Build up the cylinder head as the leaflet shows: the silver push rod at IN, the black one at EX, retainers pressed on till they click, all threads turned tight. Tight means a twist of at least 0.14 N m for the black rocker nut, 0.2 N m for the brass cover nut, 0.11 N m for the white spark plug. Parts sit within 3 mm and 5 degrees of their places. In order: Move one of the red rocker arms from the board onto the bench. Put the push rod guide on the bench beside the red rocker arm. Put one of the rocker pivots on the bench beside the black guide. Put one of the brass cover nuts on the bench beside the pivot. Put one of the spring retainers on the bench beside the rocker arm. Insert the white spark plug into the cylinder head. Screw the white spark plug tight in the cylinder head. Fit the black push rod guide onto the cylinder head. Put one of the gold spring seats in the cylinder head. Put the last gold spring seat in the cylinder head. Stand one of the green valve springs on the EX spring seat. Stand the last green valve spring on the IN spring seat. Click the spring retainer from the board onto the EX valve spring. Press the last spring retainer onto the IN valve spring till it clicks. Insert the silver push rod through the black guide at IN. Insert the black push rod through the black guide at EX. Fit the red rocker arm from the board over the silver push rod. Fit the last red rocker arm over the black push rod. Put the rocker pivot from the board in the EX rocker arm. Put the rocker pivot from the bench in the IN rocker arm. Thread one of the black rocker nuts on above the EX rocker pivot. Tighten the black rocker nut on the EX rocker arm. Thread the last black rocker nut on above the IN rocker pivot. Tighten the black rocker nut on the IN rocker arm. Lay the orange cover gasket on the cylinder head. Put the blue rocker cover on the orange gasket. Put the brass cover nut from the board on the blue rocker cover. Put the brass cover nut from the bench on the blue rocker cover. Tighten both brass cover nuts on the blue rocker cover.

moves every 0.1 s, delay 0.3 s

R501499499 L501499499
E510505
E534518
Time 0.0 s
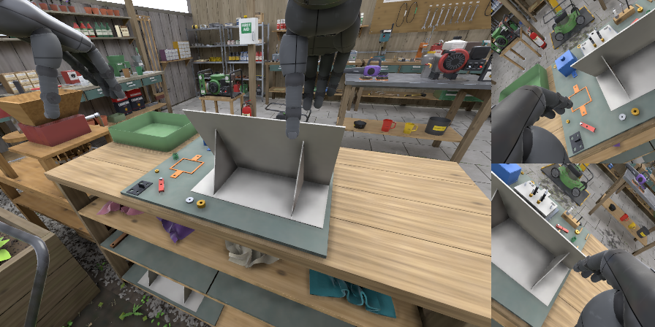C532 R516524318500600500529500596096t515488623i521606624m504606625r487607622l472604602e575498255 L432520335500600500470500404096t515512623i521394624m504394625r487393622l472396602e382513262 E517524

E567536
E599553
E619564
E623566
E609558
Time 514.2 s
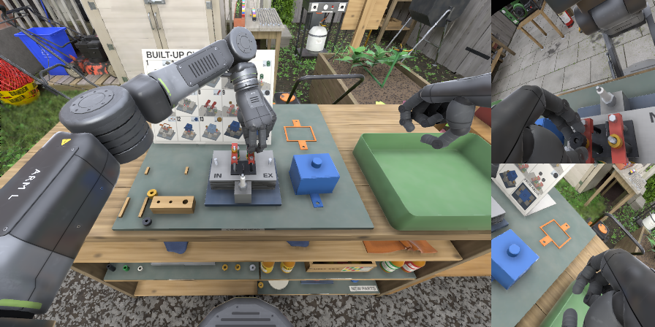C547 R580563323501600500474500596010t517529607i518564608m506544574r490540566l479539559e634541250 L502588347501600499456501590014t515469624i524440625m506440625r490457556l478458551e446551319 E500545

L499502503499449501500t500502500i500498500m500497500e430492488
L499502502499445500500t500503500i500497500m500496500
L499501502500444500500m500496500r500501501l500500501
L500500503500449499500t500501500i499498500r500502503l501502503e455465481
L500501503500453499500r500501503l500501503
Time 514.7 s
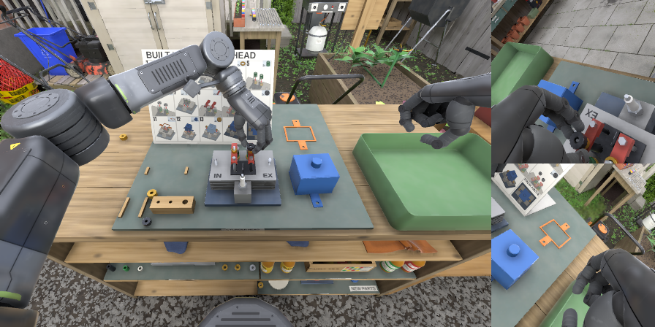C547 R580563323501600500474501596010t517529607i518564608m506544574r490540566l479539559e634541250 L502589347499600500406499533021t515472624i525436625m506436625r490457556l478458551e421551317 E500545

L499502503500457500500r500501506l500501504
L499501503500459500500i500499500l500501502
L499500503500460499500l501502504
L500500503500458500500r500500502e507467493
L500501503500456500500r500500502l501501503e511488501
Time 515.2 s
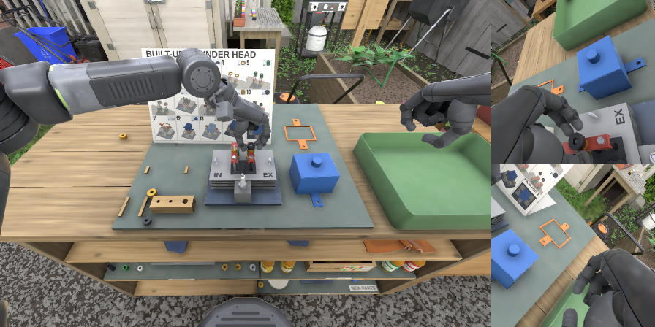C548 R580562323501600500474500597010t517529607i518564608m506544574r490540566l479539559e634541251 L502588347499600500409499458024t515473624i524434625m506433625r490459561l478459555e410540311 E500545

L500500503500454500500r500500502e519496506
L500500503500449500500
L500500503500445500500r500501501
L500501503500443501500r500501501e551479505
L500501502500442501500l500499501e554479502
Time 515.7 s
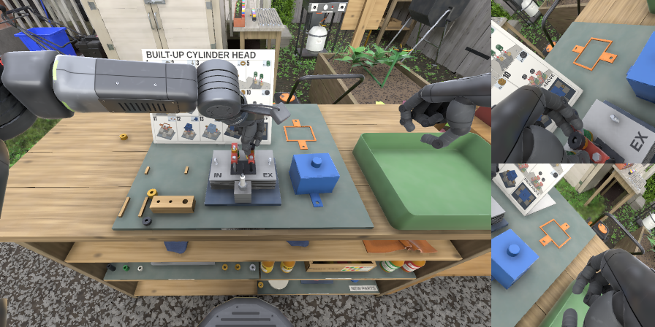C547 R580563324501600500474501597010t517529607i518564608m506544574r490540566l479539559e634541251 L502588347500600499475500403025t515473624i524433625m506433625r490459565l479461559e418532313 E500545

L500500502499442501500e555482499
L500501502499443501500e552487497
L500501502499443501500e546501499
L501502501499444501500t500497500i500502500m500503500
L501502502499449500500t500495500i500504500m500505500e533504497
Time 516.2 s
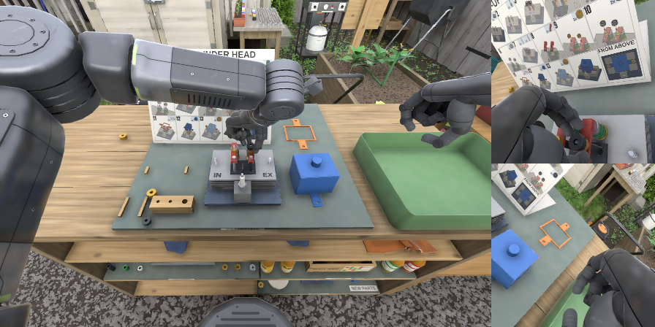C548 R580562323501600500474500597010t517529607i518564608m506544574r490540566l479539559e634541251 L502588347501600500563500422025t515473624i524433625m506433625r490460566l479461560e439528315 E500545

L501501503500458500500t500495500e527491493
L501501503500475500500t500498500i500504500m500505500
L501502503500491500500t500501500i500504500m500505500
Li500504501m500500499
L501502503499503500500i500504500m500499499
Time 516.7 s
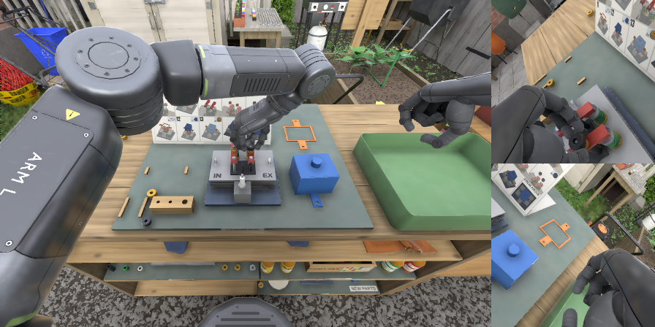C547 R579563323501600500474500596010t517529607i518564608m506544574r490540566l479539559e633541251 L502588347500600500600500502017t514470625i524437625m506437626r490460566l479461560e461532314 E500545

L501502503499516500500i500506500e485488499
L501502502499531499500t501492498i499504498m500504499l500500499e474492503
L501501502500544499500t502484496i498508497m500508498r500500497l500500497
L501501502500552499500t502481494i498509496m499509497l501500497e463473496
L500501502500555499500t502480493i498511496m499509496r500500497
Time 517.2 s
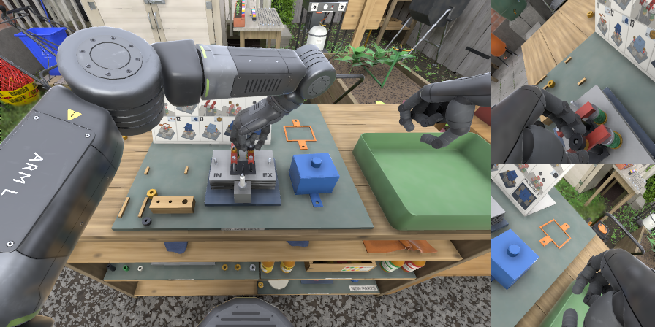C547 R579563323501600500474500596010t517529607i518564608m506544574r490540566l479539559e634541251 L502588347500600500598500481016t515471625i524441626m506438625r490460566l478461560e457532315 E500545

L500501502500555499500t502478492i498512495m499510495r500500497l501499498e454478493
L500501502500555499500t501476491i497513495m500511495l501500498
L500501502500556500500t501474490i497514495m500512495r500500497l500500498e448491491
L499501502499555500500r500500497l500500498
L499501502499554499500l500500498e452503489
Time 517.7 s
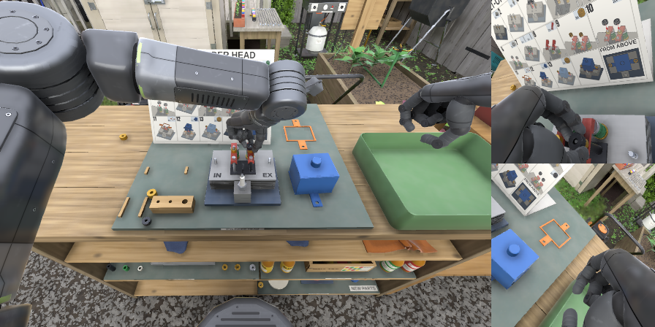C547 R579563324501600500474500596010t517529607i518564608m506544574r490540566l479539559e634541251 L502588347500600500548500412012t516468624i524442625m505440624r490460562l479460556e440527315 E500545

L499501502499552499500t500474489m500512494r500499497l500499498
L499501502500549499500
L500501503500545499500e473507491
L500501503499542499500t500475490r500499499l500499499
L500501504499540500500e488508497
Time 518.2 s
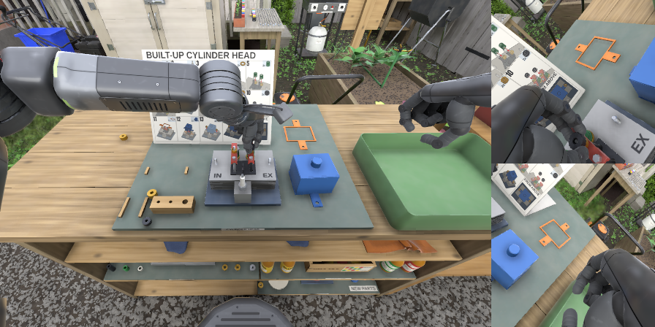C547 R580563324501600500474500596010t517529607i518564608m506544574r490540566l479539559e634541251 L502589347500600500453500412012t516468624i525442626m506440625r490460558l479460553e416531312 E500545

Re504515488 L500501504499540500500t500478491i497511495m499511494r500499499l500499499e494511500
L499501504500541500500t500482494i497509497m500509496r499499499e500515503
L499501504500543500500t500478492i497510496m500511495e507517506
L499500504500547500500t500475490i497512495r500499499e516514508
L500501504499552500500t500474490i497514494m499512494e527510510
